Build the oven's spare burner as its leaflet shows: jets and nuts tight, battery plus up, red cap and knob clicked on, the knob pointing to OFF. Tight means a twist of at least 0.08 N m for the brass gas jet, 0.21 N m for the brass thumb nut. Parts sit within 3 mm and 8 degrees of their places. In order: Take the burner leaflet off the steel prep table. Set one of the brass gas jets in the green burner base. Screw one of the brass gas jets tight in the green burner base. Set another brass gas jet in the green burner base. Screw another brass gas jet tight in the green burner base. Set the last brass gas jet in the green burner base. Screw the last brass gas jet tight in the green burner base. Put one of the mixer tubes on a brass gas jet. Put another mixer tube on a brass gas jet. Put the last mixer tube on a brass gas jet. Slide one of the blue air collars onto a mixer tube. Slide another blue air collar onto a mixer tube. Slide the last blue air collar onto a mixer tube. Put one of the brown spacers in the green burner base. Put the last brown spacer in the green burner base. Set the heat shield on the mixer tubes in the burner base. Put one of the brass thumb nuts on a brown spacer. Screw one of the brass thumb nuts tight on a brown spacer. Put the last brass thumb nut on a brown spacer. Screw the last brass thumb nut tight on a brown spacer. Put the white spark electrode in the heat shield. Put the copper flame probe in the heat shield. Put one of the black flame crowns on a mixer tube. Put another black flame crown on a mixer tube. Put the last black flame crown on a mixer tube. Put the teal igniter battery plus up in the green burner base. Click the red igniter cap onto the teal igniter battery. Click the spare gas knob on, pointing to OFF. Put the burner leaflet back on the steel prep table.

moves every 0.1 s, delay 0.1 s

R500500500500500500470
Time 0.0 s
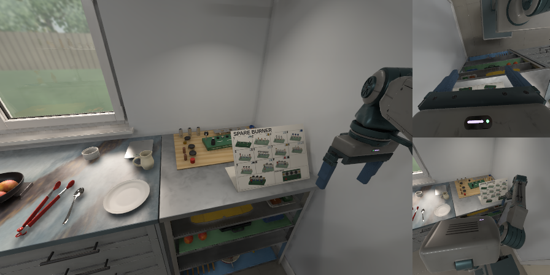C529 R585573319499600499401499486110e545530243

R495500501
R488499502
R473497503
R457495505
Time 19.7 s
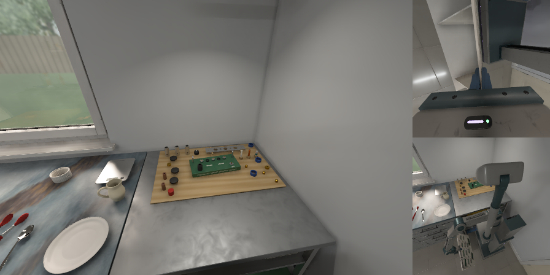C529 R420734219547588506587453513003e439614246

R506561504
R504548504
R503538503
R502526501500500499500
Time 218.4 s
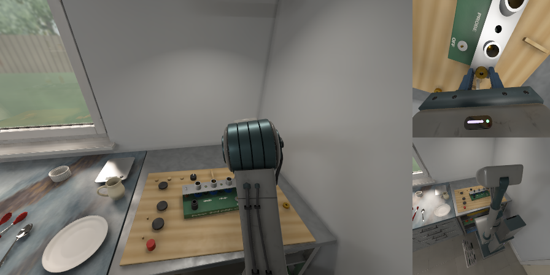C529 R541636388500600500425500566035e522539311

R499500500500436500500
R500500500500437500500
R500500499500437499500
R500500500500437499500
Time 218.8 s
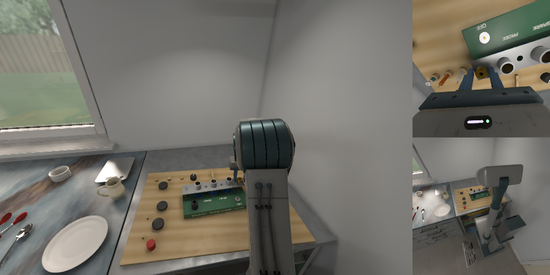C529 R541636388500600500401500484035e527538310

R500500500500437499500
R500500500500437500500
R500500500500436500500
R500500500500436500500
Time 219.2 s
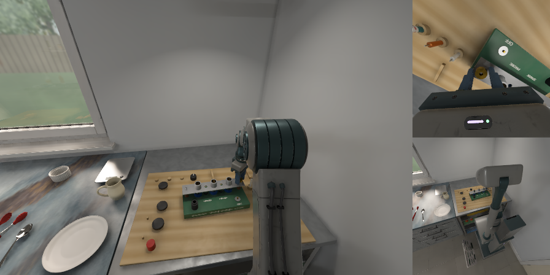C529 R541636388500600500450500414035e532538310

R500500500500437500500
R500499500500437500500
R500500500501437499500
R500500500501437499500e508500499
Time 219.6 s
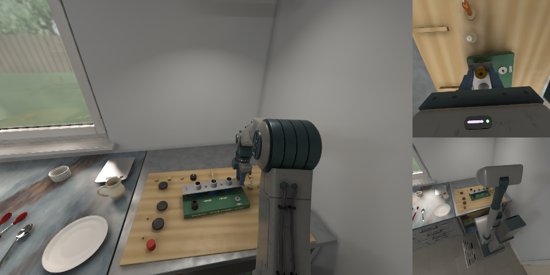C529 R541636388500600500535500406035e537538309

R500500500500437500500
R500500500500436500500
R500500500500442500500
R500500500500463500500
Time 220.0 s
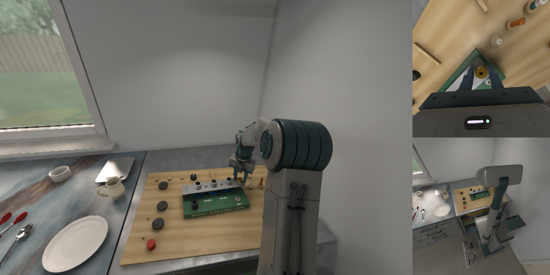C529 R541636388500600500591500458035e540538309

hold
R500500500
hold
hold
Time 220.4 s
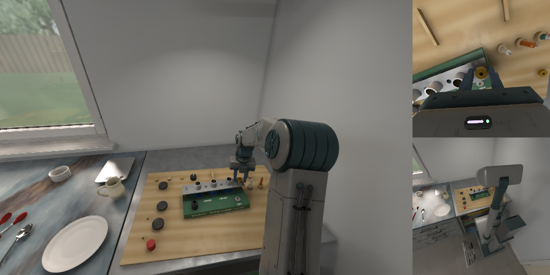C529 R541636388500600500599500489035e542538309

hold
R500500500500500500483
R500500500501504500500
R500500500500524500500
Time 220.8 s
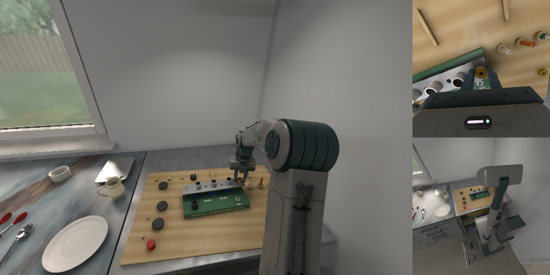C529 R541636388500600500599500487027e542538309

R500499500500547500500
R500499500500561500500
R500499500500563500500
R501499500500563501500
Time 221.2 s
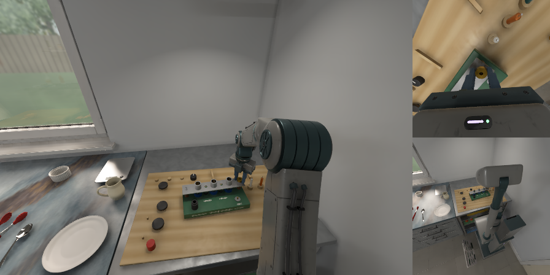C529 R541636388500600500565500424027e538538309

R501499499500563501500
R501499499500564500500
R501499499500564500500
R501500499500564501500
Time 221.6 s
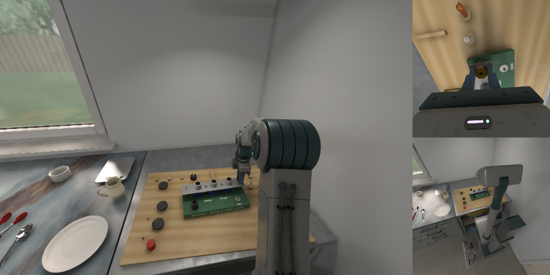C529 R541636388500600500482500402027e534538309

R501500499500563501500
R501500499500563500500
R501500499499563500500
R501500499499564501500e485502502
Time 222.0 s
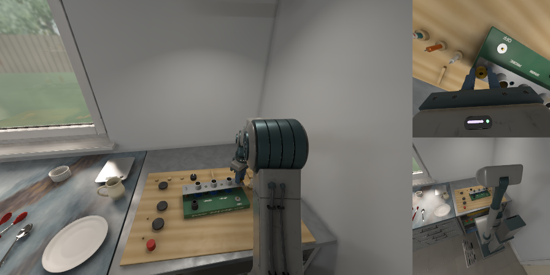C529 R541636388500600501419500442027e530538310

R501500499500564501500
R501500499500563500500
R501500499500563500500
R501500499500563501500
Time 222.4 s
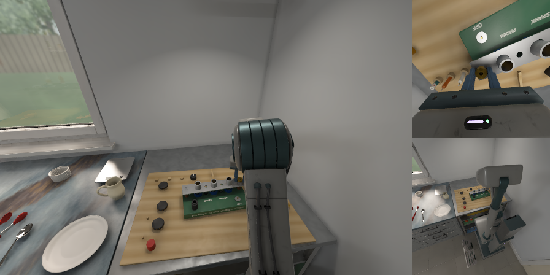C529 R541636388500600501407500537027e523539310

R501500499500564501500
R501500499500564501500
R501500499500563501500
R501500499500563501500
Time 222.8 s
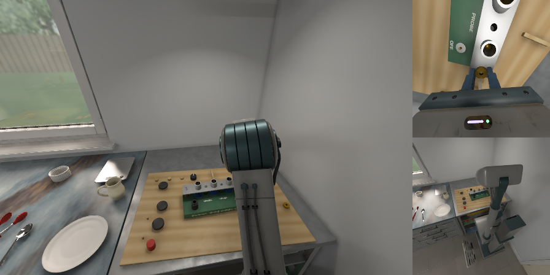C529 R541636388500600500470500595027e518540311

R501500499500563501500
R501500499500564500500
R501500499500564500500e479507503
R501500499500563500500
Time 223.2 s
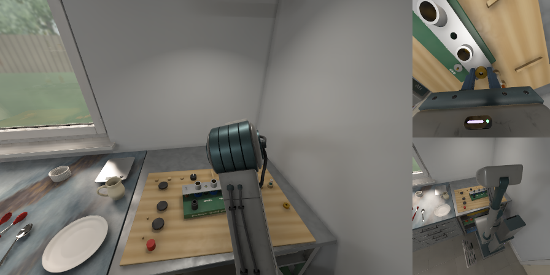C529 R541636388500600500545500589027e514541312

R501500499500563500500
R501500499500563500500
R501500499500564500500
R502500499500564500500
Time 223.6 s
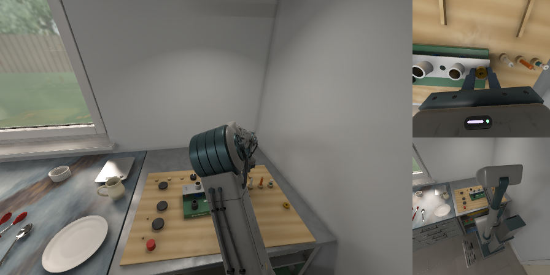C529 R541636388500600500599500511027e503546315

R502500499500559500500e474517508
R502500499500538500500
R502500499500516500500
hold
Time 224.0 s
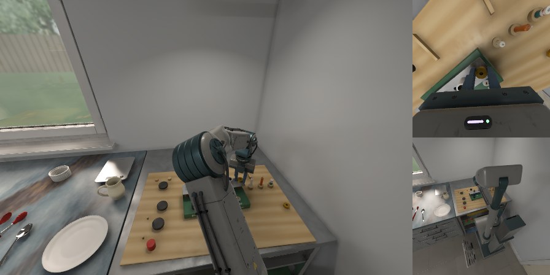C529 R541636388500600501590500457027e497550316

hold
R500500500500500500500
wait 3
R501500500500500500510
R501500500500500500509
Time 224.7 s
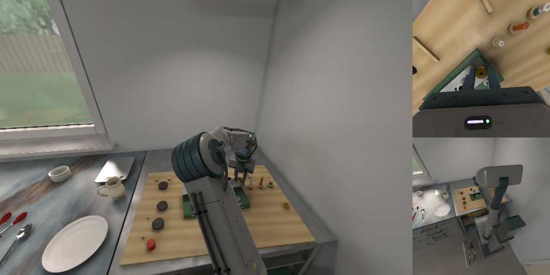C529 R540636388500600501590500456027e496550317

R501500500500498500500
R500500499500479500500
R501500499500456500500
R501500499500441499500
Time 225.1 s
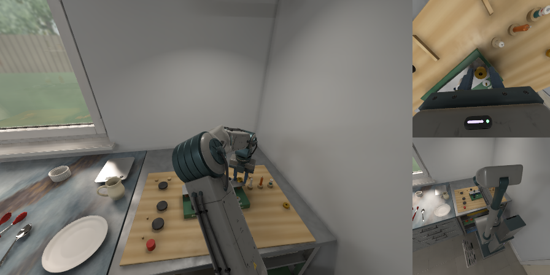C529 R541636388500600500593500464037e497550316

R501500500500437499500
R499500500500437500500
R500499500499437500500
R501499500500437500500
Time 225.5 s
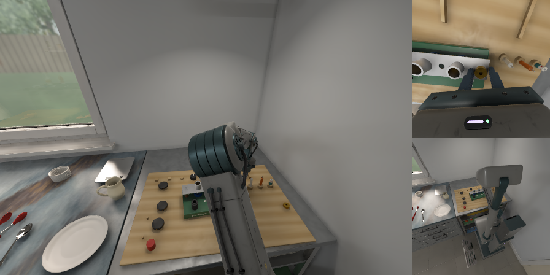C529 R541637388500600500583500556036e508543313

R500500500500437500500
R500500500500437500500
R500500500500437499500
R500499500500437499500
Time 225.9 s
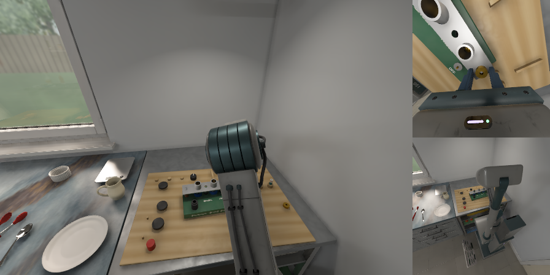C529 R541637388500600500521500598036e514541312

R499499500500437500500
R500500500500437500500
R500500500500437500500
R500500500500437500500e510498499
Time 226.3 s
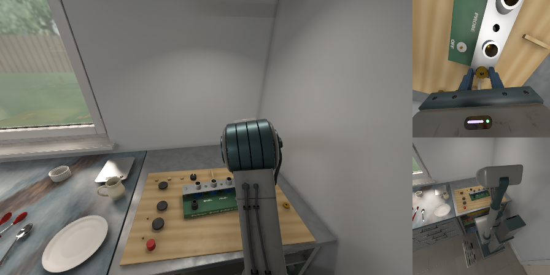C529 R541637388500600501429500571036e522539311

R500500500500436499500
R500500500500436499500
R500500500500437499500
R500499500500437500500
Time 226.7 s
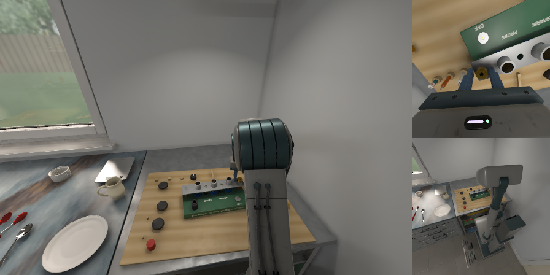C529 R541636387500600500401500490036e527538310

R500500500500437500500
R500500500500437499500
R500500500500437499500
R499500500500437499500
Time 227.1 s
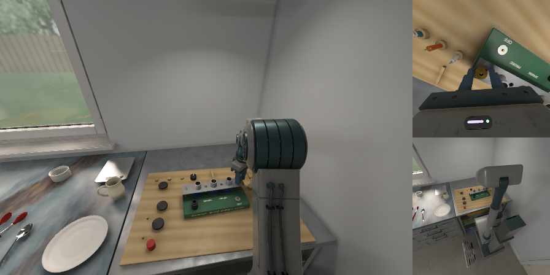C529 R541637388500600500445500417036e532538310

R500500500500437500500
R500500500500437500500
R500500500500436499500
R500500500500436499500
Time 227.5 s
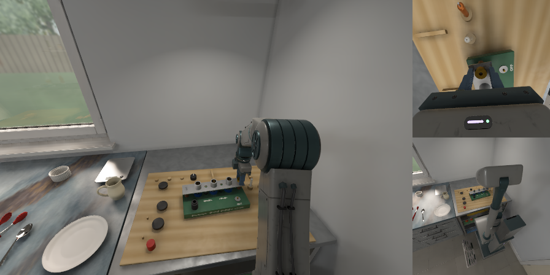C529 R541636388500600500518500402036e535538309

R500500500500437500500
R501500500500437500500e509501499
R500500500500439500500
R499499500500457500500
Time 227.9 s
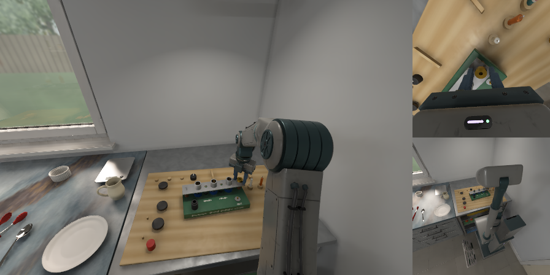C529 R541637388500600500588500452036e540538309

R500499500500480500500
hold
hold
R500500500500501500482
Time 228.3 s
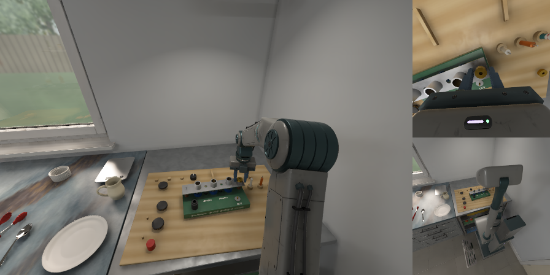C529 R541636388500600500599500489036e541538309

R500500500500504500500
R500500500500525500500
R500500500500548501500
R500500500500561501500
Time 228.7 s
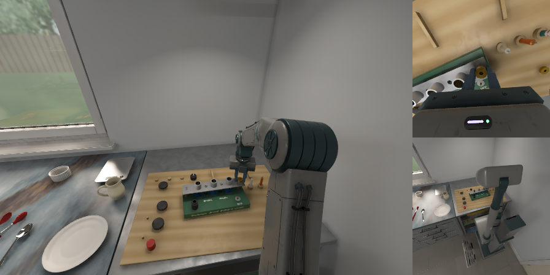C529 R541636388500600500595500468026e540538309

R500500500500563500500
R501500499500563500490
R501500499500564500500
R501500499500564501500
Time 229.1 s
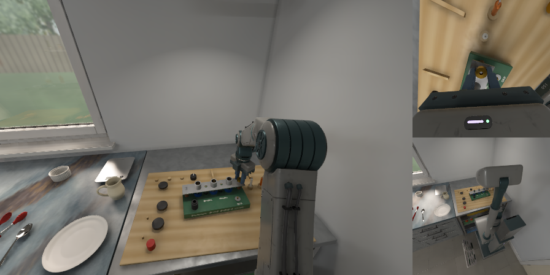C529 R541636388500600500536500407026e536537309

R500500499500564500500
R500500499500563500500
R501500499500563501500
R501501499500564501500
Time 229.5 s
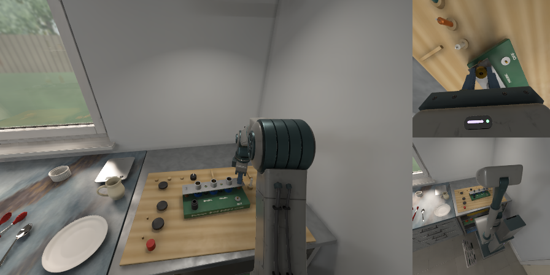C529 R541636388500600501450501413025e531538309

R501501499500564501500
R501501499499564501500
R501501499499563501500
R501501499499563501500e485502503
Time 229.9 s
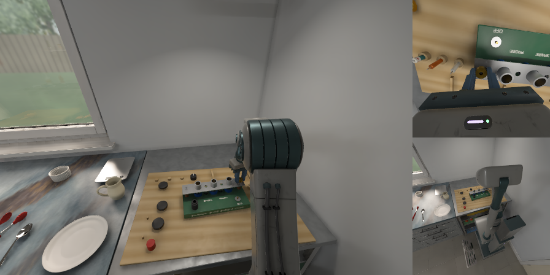C529 R541636388500600501401501484025e527538310

R501501499500564501500
R501501499500564501500
R501501499500564501500
R501501499500563501500
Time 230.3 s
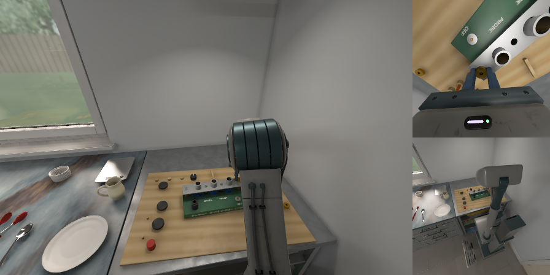C529 R541636388500600500418500558025e522539311

R501501499500563501500
R501501499501564501500
R501501499501564500500
R501501499500564500500
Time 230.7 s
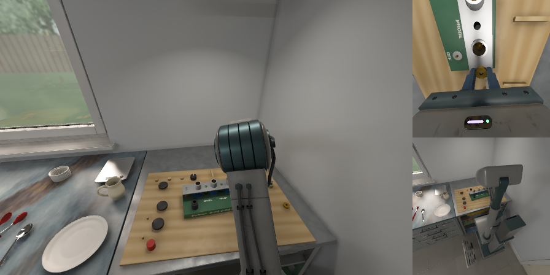C529 R541637388500600500504500600025e515541312

R501501499500563500500e479508504
R501501499500563500500
R501501499500564500500
R501501499500564500500
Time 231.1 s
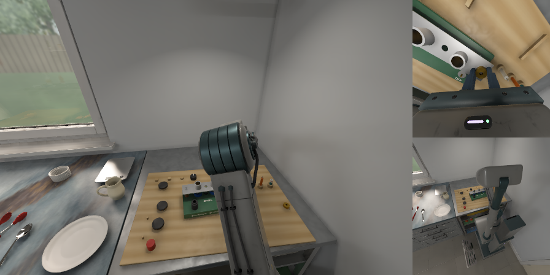C529 R541636388500600500572500569025e509543313

R502501499500564500500
R502501499500563500500
R502501498500560500500e470520510
R502501499500539500500e474518508
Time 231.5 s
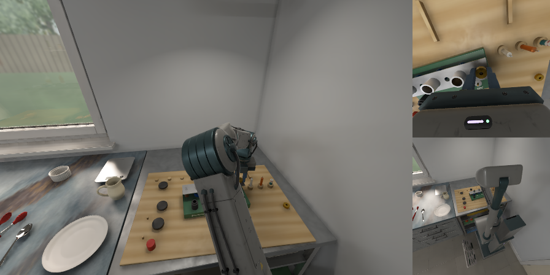C529 R541636388500600500597500477025e497549316

R502501499500516500500
hold
hold
R501500500
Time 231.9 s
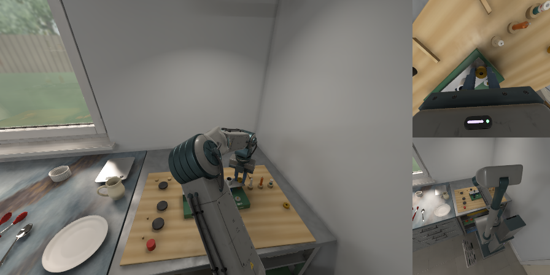C529 R540636388500600500589500454025e494552318

hold
hold
hold
R500500500500500500500
hold
hold
hold
R500500500500500500510
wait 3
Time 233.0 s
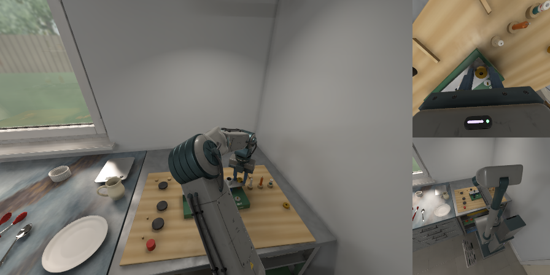C529 R540636388500600500589500454035e494552318

R501500500500494500500
R501500499500473500500
R501501499500451500500
R501501499500439500500
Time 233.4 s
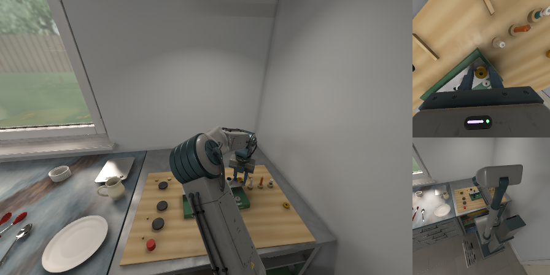C529 R541637388500600500597500476035e498549316

R501500500500437500500
R500499500500436500500
R500499500500436500500
R499500500500437500500
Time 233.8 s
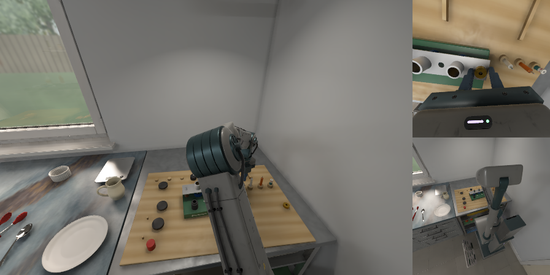C529 R541637388500600500586500550035e505545315

R499500500500437500500
R500500500500436500500
R500500500500436499500
R500499500500437500500e514495496
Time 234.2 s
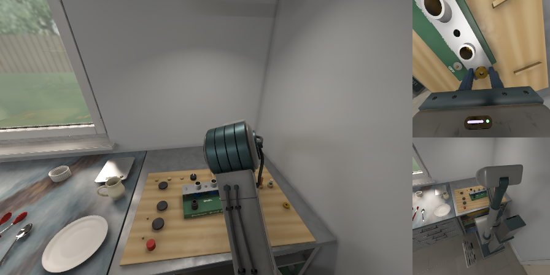C529 R541637388500600500504500600035e515541312

R500500500500437500500
R501500500500437500500
R500500500500437500500
R499500499500437500500
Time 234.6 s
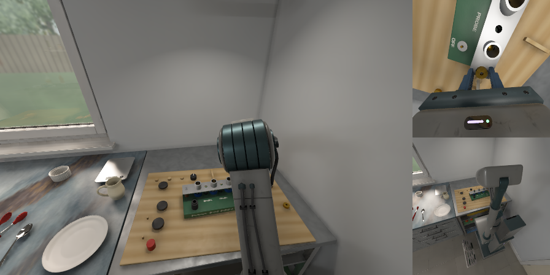C529 R541637388500600500426500567035e521539311

R499499500500436499500
R500500500500436499500
R500500500500437500500
R501500500500437500500
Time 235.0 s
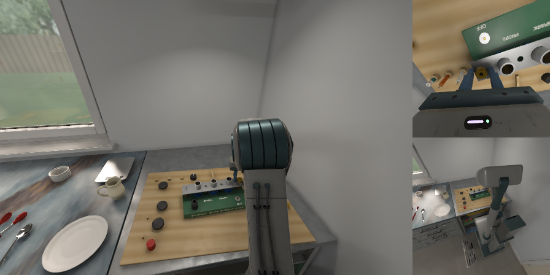C529 R541637388500600500401500484035e527538310

R501499500500437500500
R500500500500436499500
R500500500500436499500
R499500500500437500500e508499499
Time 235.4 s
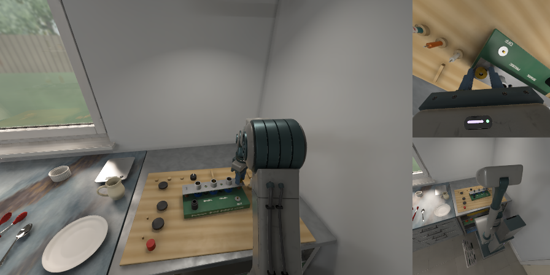C529 R541637387500600500450500413035e532538310

R500500500500437500500
R500500500500437500500
R500500500501436500500
R500500500501436500500
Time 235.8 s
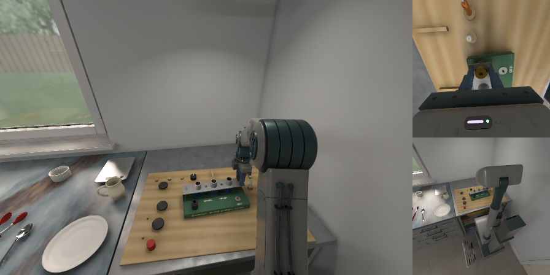C529 R541637387500600500524500403035e535538310

R500500500500437499500
R500500500500437499500
R500500500500442500500
R500500500500463500500
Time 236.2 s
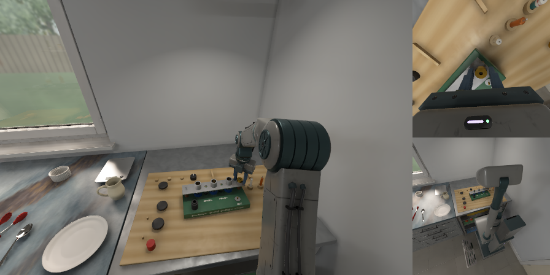C529 R541637388500600500595500468035e541538309

hold
hold
hold
R501499500501500500481
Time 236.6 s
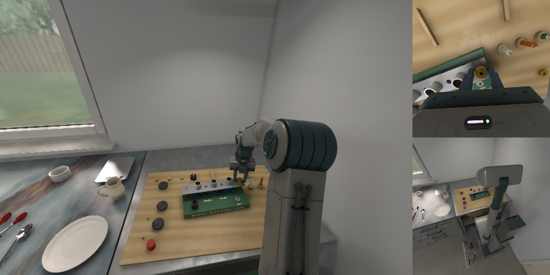C529 R541637388500600500599500489035e541538309

hold
R500500499500500500500
hold
hold
R500500499500515500500
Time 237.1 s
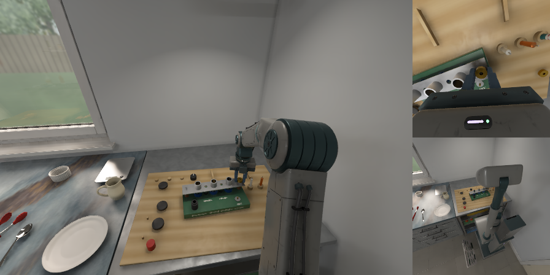C529 R541637388500600501599500489027e541538309

R500500499500539501500
R500500499500557501500
R501500499500563501500
R501500499499563501500
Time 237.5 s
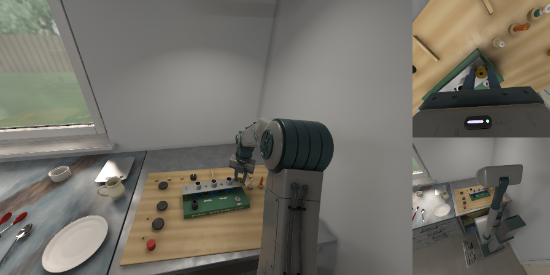C529 R541637388500600501579500439027e538538309

R501500499500563501500
R501500499500564501500
R501500499500564501500
R501500499500563501500
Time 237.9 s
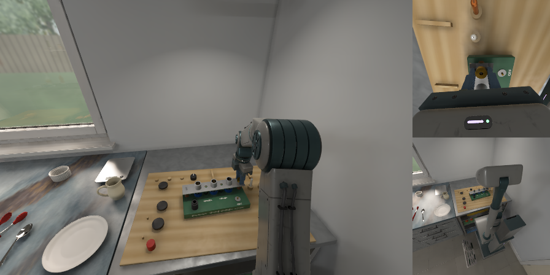C529 R541637388500600500503500400027e534538310

R501500499500563501500
R501500499500564501500
R501500499500564501500
R501500499499563500500
